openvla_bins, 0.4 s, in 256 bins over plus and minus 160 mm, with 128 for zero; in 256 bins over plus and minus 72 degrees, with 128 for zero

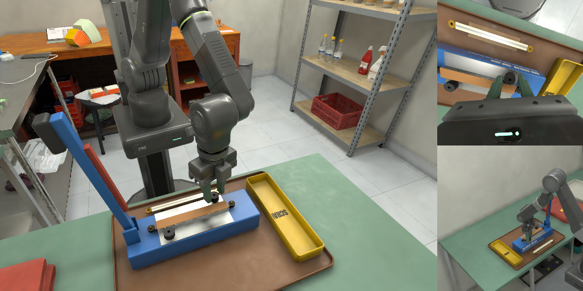R -12 120 637, 1 80 60, 74 -41 54, 34. Base. Camera 573, -1 -80 -59

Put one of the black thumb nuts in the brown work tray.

128 129 128 129 191 175 80 128 128 128
